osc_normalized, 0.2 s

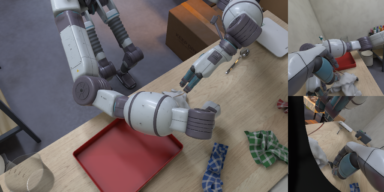R 871 -42 874, 0 1 -100, -21 98 1, 12, tips 21 42 153, 29 74 155, 6 74 154. L 751 -44 1023, -18 -32 -93, -30 92 -25, 22, tips 21 -37 153, 29 -79 155, 6 -79 154. Base. Camera 1069 -467 1790, -41 29 -87, 58 82 0

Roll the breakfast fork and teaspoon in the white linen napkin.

[-0.003, -0.004, -0.006, 0.004, -0.009, 0.001, 0.72, 0.000, 0.000, 0.000, 0.000, 0.000, 0.000, 0.000, 0.000, 0.000, 0.000, 0.000, 0.000, 0.000, 0.000, 0.000, 0.63, 0.000, 0.000, 0.000, 0.000, 0.000, 0.000, 0.000, 0.000, 0.000, 0.000, 0.000, 0.000]
